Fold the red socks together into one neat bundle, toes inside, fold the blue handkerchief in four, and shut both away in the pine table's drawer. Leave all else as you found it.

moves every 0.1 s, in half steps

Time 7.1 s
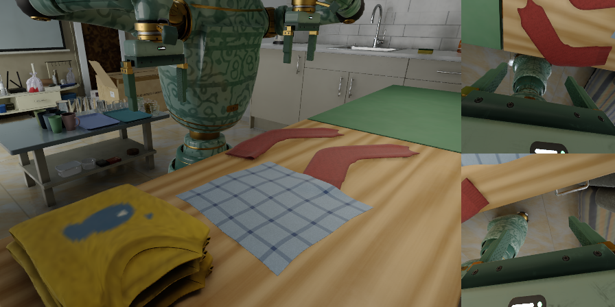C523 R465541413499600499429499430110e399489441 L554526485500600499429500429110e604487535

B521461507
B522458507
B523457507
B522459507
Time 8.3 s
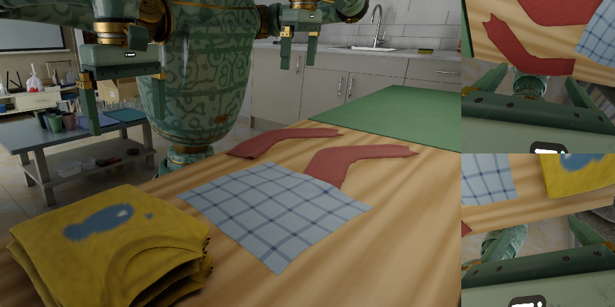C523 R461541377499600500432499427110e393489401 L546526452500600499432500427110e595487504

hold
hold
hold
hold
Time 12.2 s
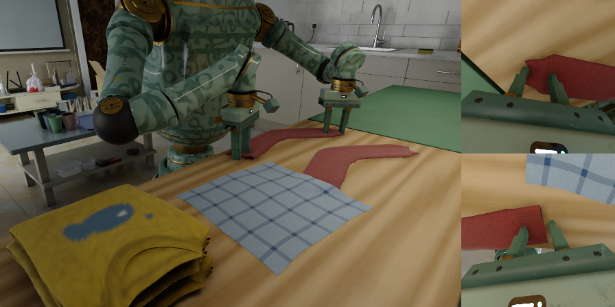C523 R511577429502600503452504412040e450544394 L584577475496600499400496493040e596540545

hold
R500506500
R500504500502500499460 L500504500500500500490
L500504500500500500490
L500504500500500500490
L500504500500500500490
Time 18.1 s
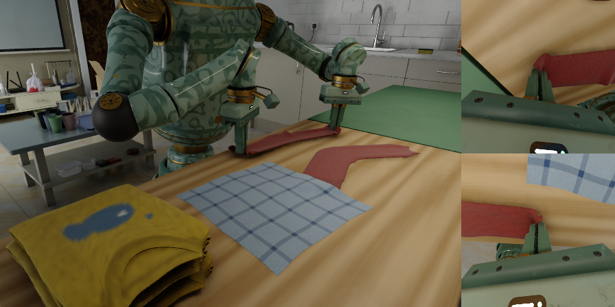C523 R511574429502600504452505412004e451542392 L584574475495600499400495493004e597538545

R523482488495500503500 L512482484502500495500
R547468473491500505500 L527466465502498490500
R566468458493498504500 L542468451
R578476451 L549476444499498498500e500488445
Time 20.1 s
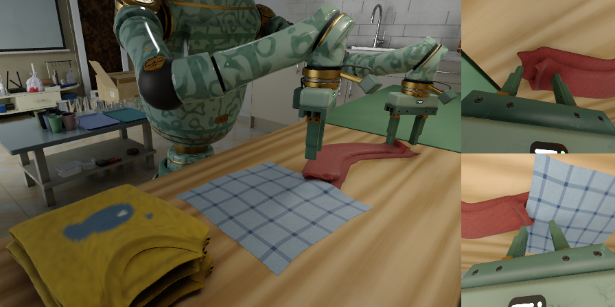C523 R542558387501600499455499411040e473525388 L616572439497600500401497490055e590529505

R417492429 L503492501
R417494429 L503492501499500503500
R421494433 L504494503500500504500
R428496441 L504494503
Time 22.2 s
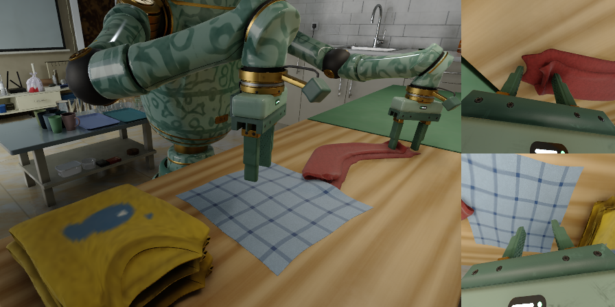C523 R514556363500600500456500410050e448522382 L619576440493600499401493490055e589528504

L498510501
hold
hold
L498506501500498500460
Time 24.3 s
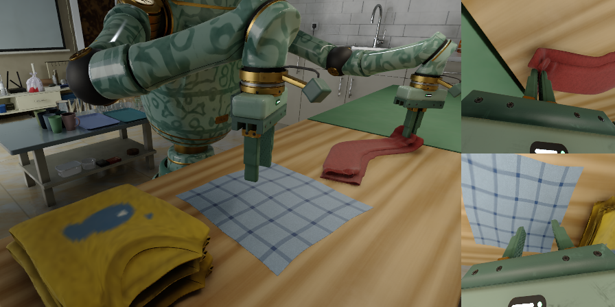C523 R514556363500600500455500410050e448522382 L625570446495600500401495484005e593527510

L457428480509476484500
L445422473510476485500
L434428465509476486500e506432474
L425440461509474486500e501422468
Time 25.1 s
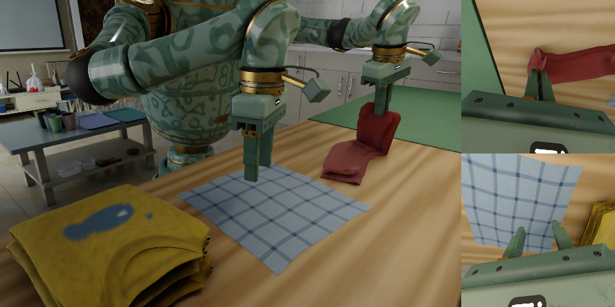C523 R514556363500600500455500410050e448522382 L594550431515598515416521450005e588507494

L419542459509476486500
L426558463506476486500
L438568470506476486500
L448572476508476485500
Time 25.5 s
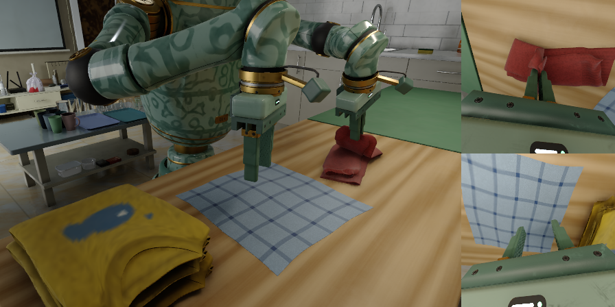C523 R514556363500600500455500410050e448522382 L577564422523594527432535435005e572510481

L464562483508476485500
L477546492506478486535
L489520497502488492500
L497496499499500498500
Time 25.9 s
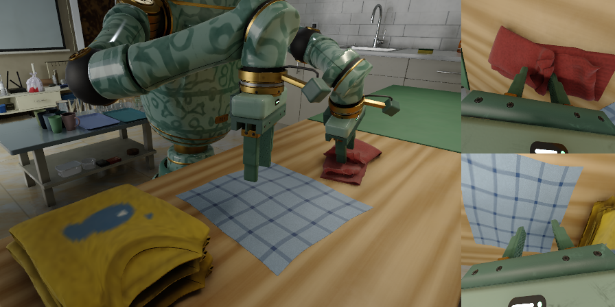C523 R514556363500600500455500410050e448522382 L573572420526590534444543429040e556513473

L506464503499524507500
L515438510499548514500
L533430532498558517500
R505500504 L553436560499560519500e623478582
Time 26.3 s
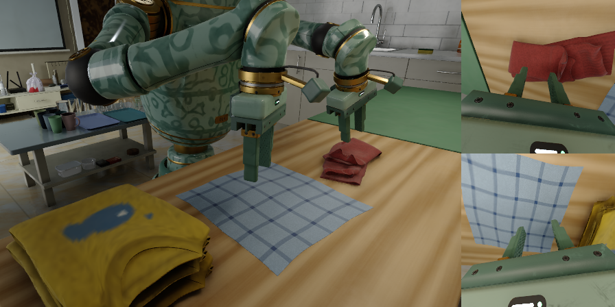C523 R514556363500600500455500410050e448522382 L578559424527594522419535453040e573510481

R527502520502500499500 L569458583499560519500e623482602
R550504539 L576482595501558518500e607502615
R573506556502500499500 L581494600501558520500e585524620
R587510565504500498500 L581494600501558520500e565536622
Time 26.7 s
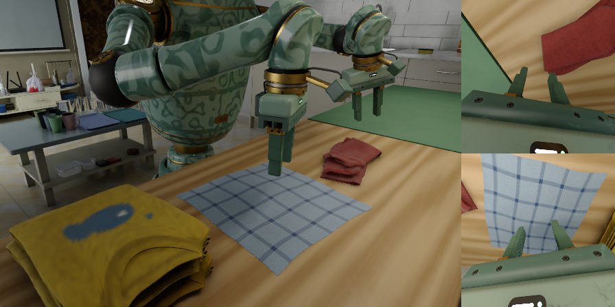C523 R525557370501600501455501411050e456523383 L592555442522597512404524489040e596511506

R593510568504500498500 L579494601501558518500
R594510570504500498500e587514526 L579494601501558518500e539524620
R596508569e589514534 L579494601501560518500e527518615
R594512570503500496500e587510540 L576494600501560518500e514520606
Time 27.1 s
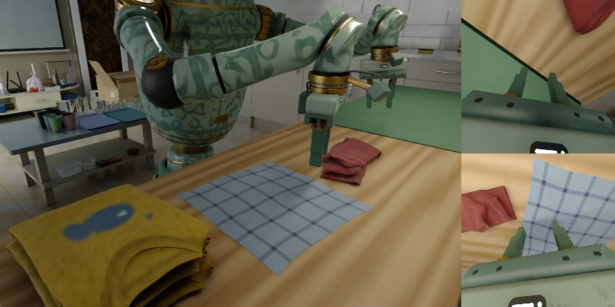C523 R548560387501600504455504411050e476525389 L611554466510599502408509538040e605517532

R588518566503500496500e578510544 L573494595501558518500e504518588
R579526558503500496500e568514547 L564494586500554516500e499514571
R555536539e544522540 L552494567501538511500e499502553
R527542522e520526528 L538496550500520504500e503488539
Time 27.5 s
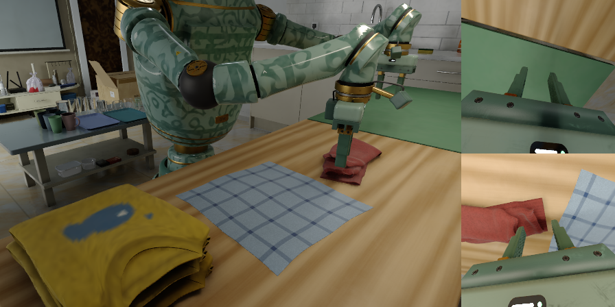C523 R563567399502600506455507411050e491528399 L624553483500600500426500567040e605520549

R508528507501500497500 L519496526e502488524
R501508502
hold
hold
hold
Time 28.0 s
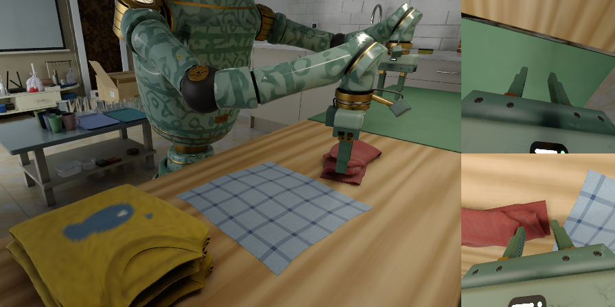C523 R563570399503600507455507411050e491530401 L626552485500600500427500568040e605518552

hold
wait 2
R496514497500496500497
R494530494500494500500
R495530496
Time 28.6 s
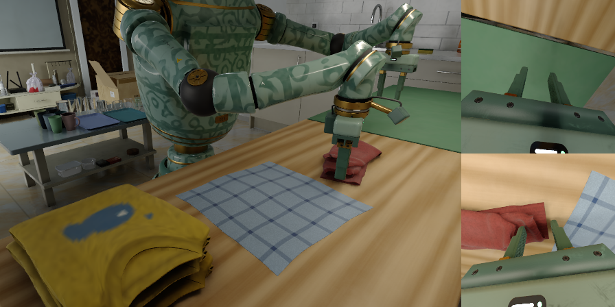C523 R563573398503600507457507410047e491532401 L626552485500600500427500568040e605518552

R497520499
R501512502
R501510502
R498506501
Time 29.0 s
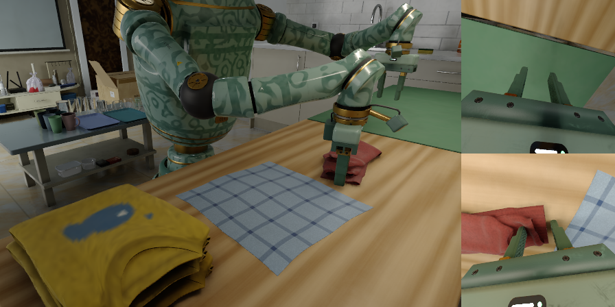C523 R563577398503600507458507410046e490533402 L626552485500600500427500568040e605518552

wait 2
R498504501
R498504501500500500460
R498504501500500500460
R498504501500500500460
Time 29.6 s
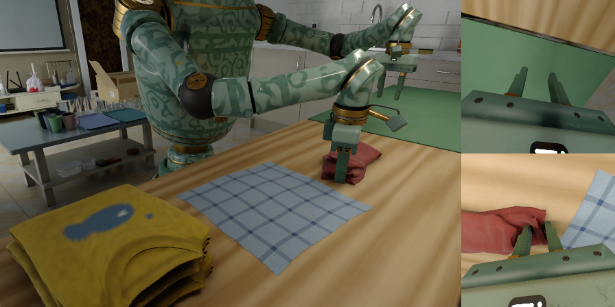C523 R563576398504600507458508410012e490534402 L626552485500600500427500568040e605518552

R496506497500500500488
R499504498
R497494499
R498486501
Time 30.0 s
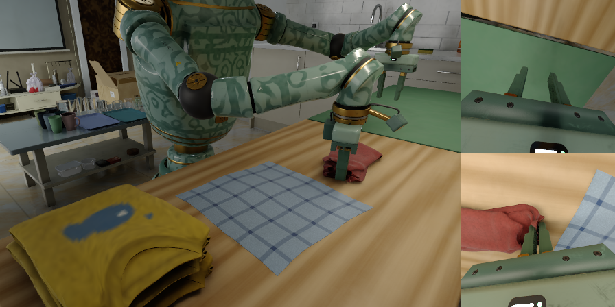C523 R563576398504600507458508410006e490533402 L626552485500600500427500568040e605519552

R500486500
hold
hold
hold
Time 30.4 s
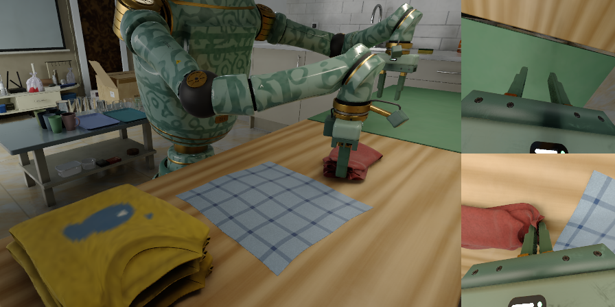C523 R563574398504600507458508410006e490533401 L626552485500600500427500568040e605518552

R503472510492502502500
R510444519484502504500
R518426533481502503500
R525420546482504505500
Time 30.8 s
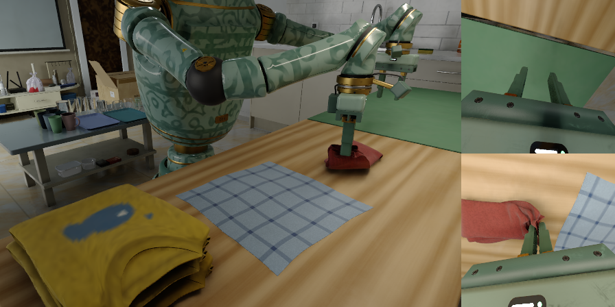C523 R566562403502600495456497410006e494526401 L626552485500600500427500568040e605518552

R530426556482504505500
R538440566482502505500
R542462575481502503500e562460553
R546484582481504503500e561476567
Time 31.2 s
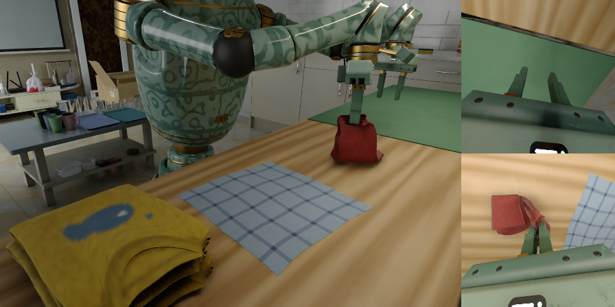C523 R575551419498598482454483413006e506514408 L626552485500600500427500568040e605518552

R545514580481504503500
R542538575480502501500
R536558563480502501500
R528566548480502501500
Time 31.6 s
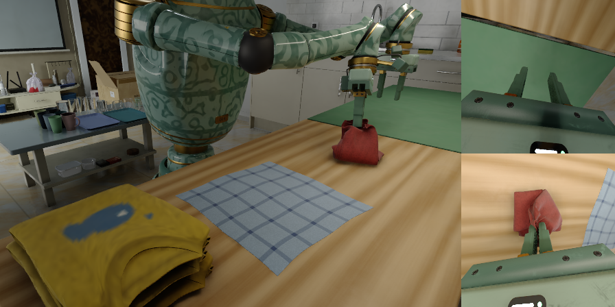C523 R583559433495595469453470417006e517514427 L626552485500600500427500568040e605519552

R518558533482502501500
R510542519485500501534
R505520509489500501500
R501496502498496501500 L498500496
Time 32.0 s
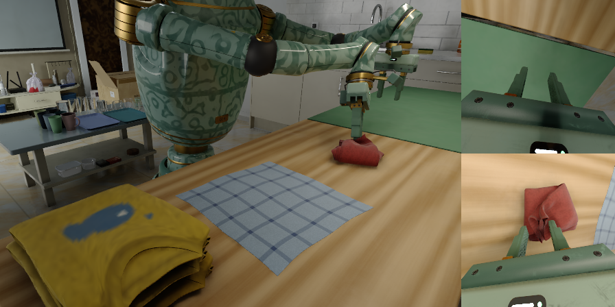C523 R586568438492591458452460422040e521517439 L626552485500600500427500568040e605519552

R498466496509472504500 L489500474501502502500
R496442488518448508500 L479500448
R486436462522438511500 L469500426
R474442435522438511500 L463500411500500500503
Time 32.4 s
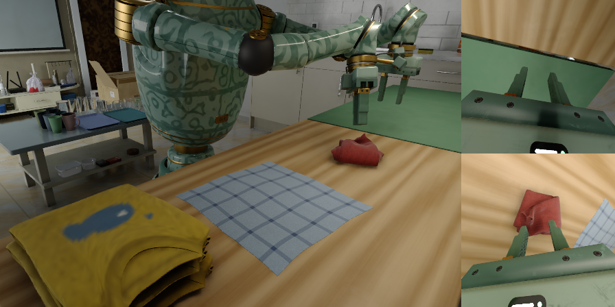C523 R585558434500594467482468407040e517515427 L622553475499600501427499568040e605518542

R464464412522438511503 L461500401501500502500
R458488396523436513494 L459502397501500502493
R455500390523436513500e446530438 L459502397e470502398
R454502393520438512500 L460500399e462502400
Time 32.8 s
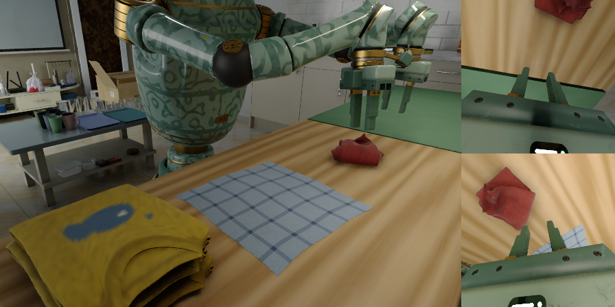C523 R575553409503599487537487408034e506519410 L612553450498600502427497568034e601517521

R457502403519438510500 L461500405500500500500
R460500413519440510500 L465500417
R468500428514454509500 L473502433
R477498449510470506500e491482482 L481500451
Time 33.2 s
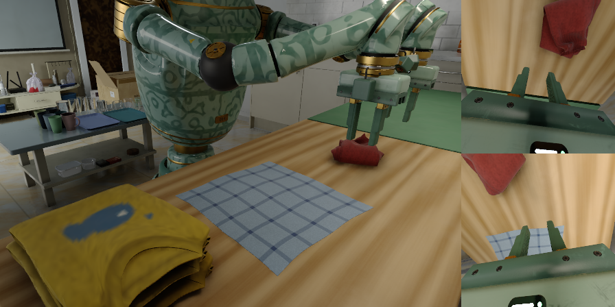C523 R568554393499600500568501427034e500520404 L606554434498600503427496568034e592515502

R487498475504484503500e493486488 L489500476
R496498493e497494495 L496500493
hold
L501498502500500500500
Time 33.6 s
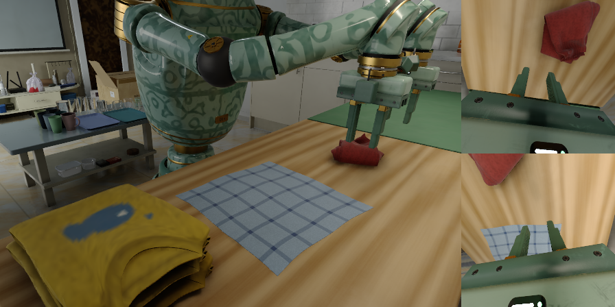C523 R567554390498600502573503432034e499518402 L605554431498600502427497569034e590515499

L500498500
hold
R498498501 B500499500
B501492497
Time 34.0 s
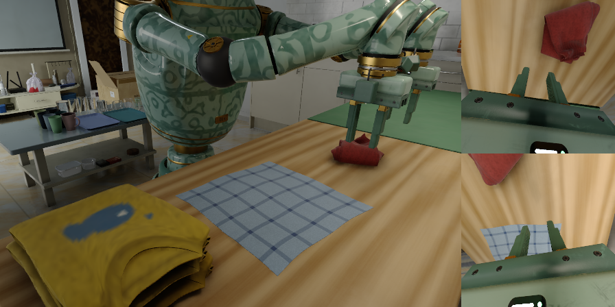C523 R566554389498600502573503432034e499518402 L605554430498600502427497569034e590515498

B503480491
B504466486
B504455481
B505447478
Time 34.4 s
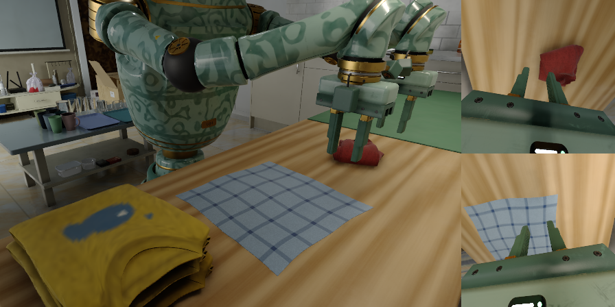C523 R549554371498600502569503428034e486518390 L590554410498600502431497572034e581515482

B506443476
B506443476
B506446478
B505454481
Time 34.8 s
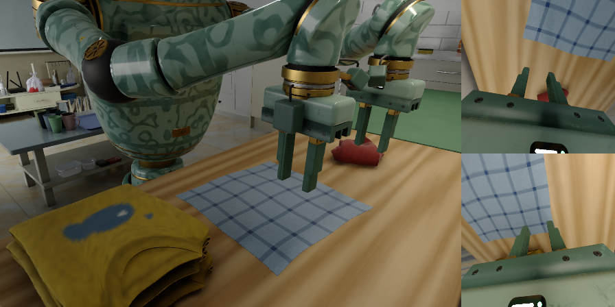C523 R526554349498600502565503424034e461518369 L569554385498600503435497576034e562515455

B503465485
B502478491
hold
hold
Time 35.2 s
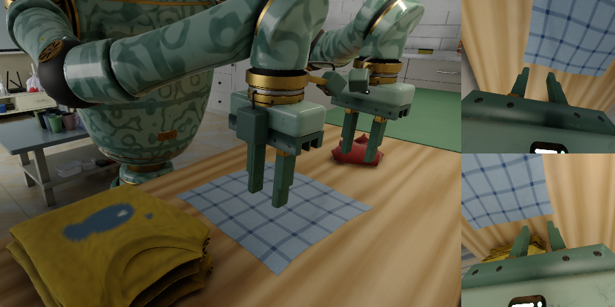C523 R515554339498600502563503422034e450518361 L559554374499600503438497578034e554515444

hold
hold
R501522493 L501520493
R508544489 L510544488
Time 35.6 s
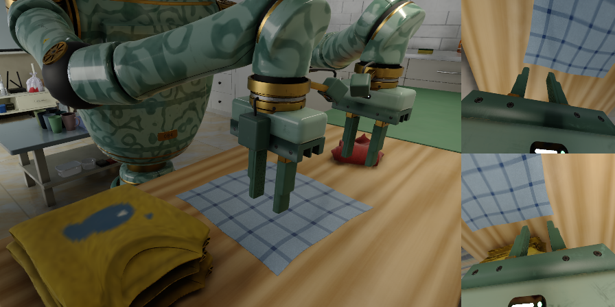C523 R516557338498600502562503422034e451518362 L560557374498600503438497578034e553515443

R512556484 L512558484
R510558481 L511558483
R510552485 L508550485
R507538487 L507538487
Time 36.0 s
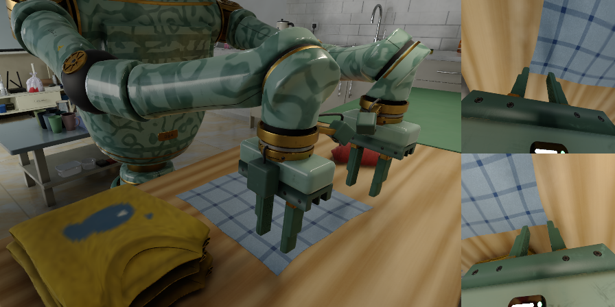C523 R518569335498600503562504422034e455521366 L562569370498600503438496578034e548518440

R503520494 L503520494
hold
L501498502
R500498500
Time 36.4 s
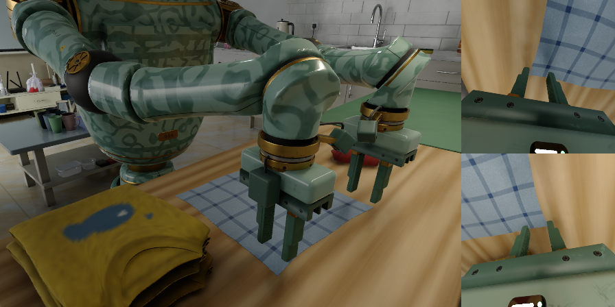C523 R518571335498600502562503422034e455521366 L563571370498600503438497578034e547519439

hold
hold
R505510502 L498512501
R511524503 L499524503500498500500
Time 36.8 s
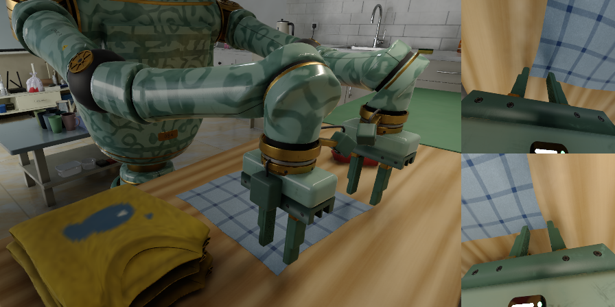C523 R519572334498600502562503422034e456521367 L563572370498600502438497578034e547519439

R508524502 L501526502
R502518499 L501520502
R500512500 L498514501
R501510502 L498510501
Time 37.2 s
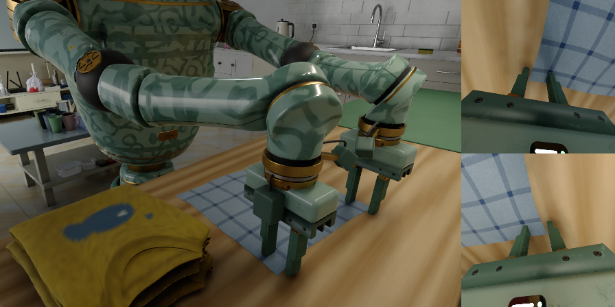C523 R520577335498600503562503422034e458521369 L563577370498600503437497578034e546521439

hold
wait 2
R500502500 L498504501
R500504500499500498466 L498504501501500502466
hold
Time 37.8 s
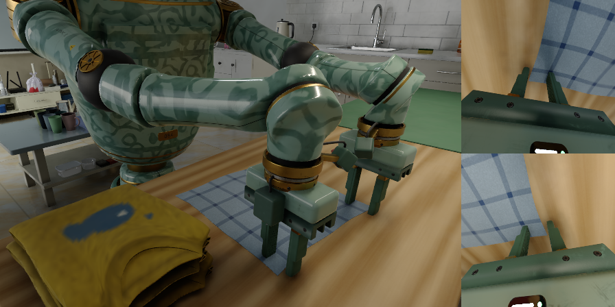C523 R520577335498600502563503422034e458521369 L563577370499600502437498578034e545521439

hold
hold
hold
hold
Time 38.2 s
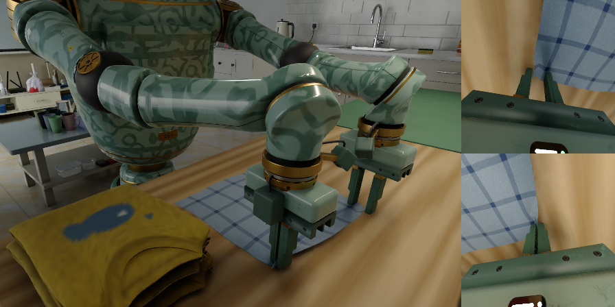C523 R520577335499600502563502422002e458522369 L563577370498600502437497578024e545521439

L501504502500500500500
hold
R497504499
R497494499 L500494500
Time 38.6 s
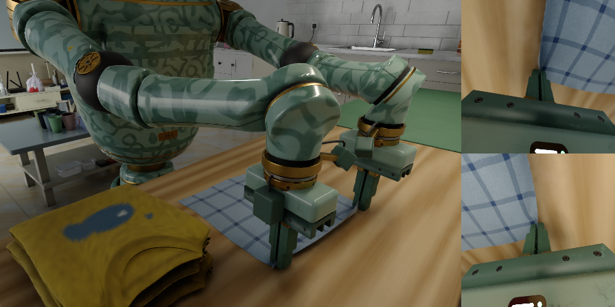C523 R520577335499600502563502422002e458522369 L563577370498600502437497578002e545521439

R497484499 L501484502
R498484501 L501482502
hold
L498498501
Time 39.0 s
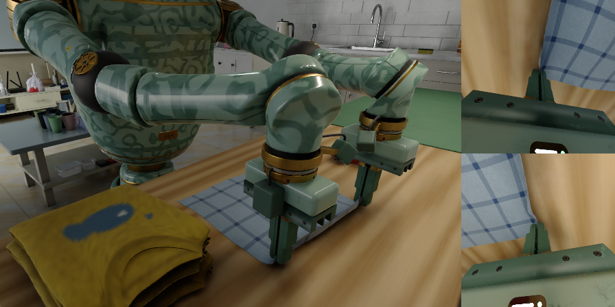C523 R520575335499600502563502422002e457522368 L563574370498600502437497578002e546520439

hold
hold
R494474510495500496500 L493474508493500495500
R486448521488500490500 L487448518487500489500
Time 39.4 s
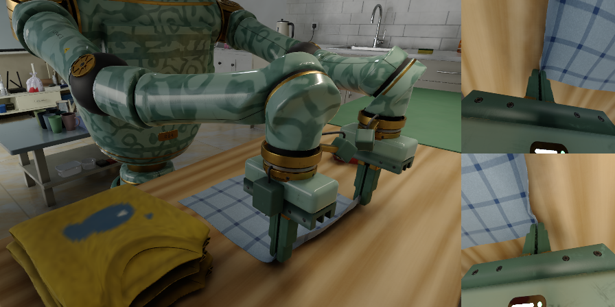C523 R520573335500600500562500422002e455523367 L562572370500600500437500578002e549522441

R474432532484500488500 L477432533484500488500
R465428541487498489500 L465426541485500490500
R458434552488498490500 L459430551487500489500
R452444559486500491500 L455442560487500489500
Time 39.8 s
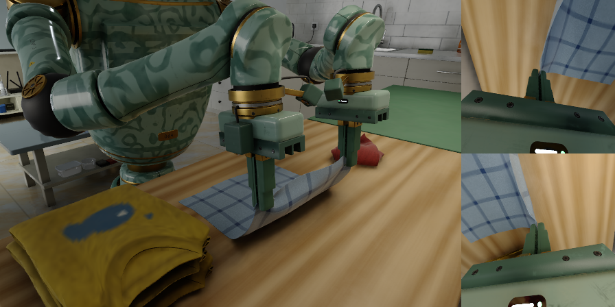C523 R513558344510599488562484423002e440529359 L555557379510599488438516577002e560524454

R447460567485500490500 L448460569487500489500
R441478572487500489500 L443478571487500489500
R439504573488500490500 L443500571487500489500
R443524571488500490500 L445522570487500489500
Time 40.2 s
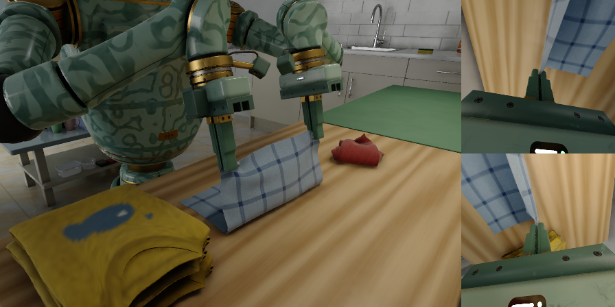C523 R501553358519595476560469426002e426529354 L543552394519595476440531574002e568523466

R449542566487500489500 L449542566487500489500
R454556559485500490500e457558521 L454556559487500489500
R462566548485500490500 L462566548486500487500
R470566537484500488500 L471566538484500488500e481568540
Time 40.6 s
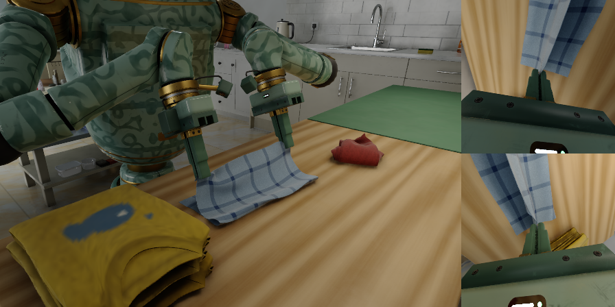C523 R492562370527591467557458429002e416540358 L534562405527591468443542571002e568532475

R479554525484500488500 L480556527484500488500
R489538517487500489531 L488540516487500489531
R494516510492498493500 L493516508492500493500
R496500505499500498500 L496498505499502498500
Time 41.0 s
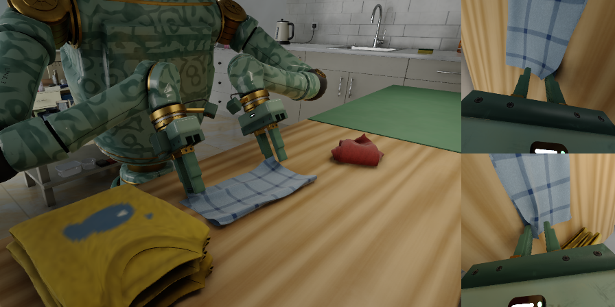C523 R488573375534584458553446434022e410549363 L530573410534584459447553566029e564541481

R490494512512500510500 L490494512512500510500
R482492521522500520500 L483492523524500519500
R479482525528500523500e524454469 L479480525527500522500
R483468523527498520500e523434458 L482466521527502522500
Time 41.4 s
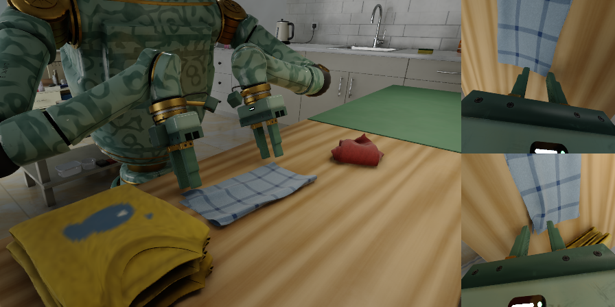C523 R485571379524592470558461428033e413544360 L527570414524592470442539572033e566536478

R492456511513484507500 L490448512524514515500
R506448503500468491500 L507434505518524508500
R523440506493462483500 L539432504514530506500e524454512
R541440512491462480500 L572438507514532506500e524468537
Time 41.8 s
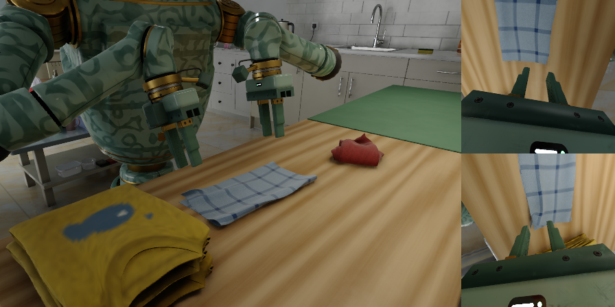C523 R486560380532592478570461440033e413538356 L530558416513597481452523585033e571525476

R561454522491462480500 L601464511514530506500e519490556
R576474527490462481504 L616488513514530504504
R583490533491462480500e549558553 L621500514514530504500
R585498536491462480503e544562561 L624502515513530502503
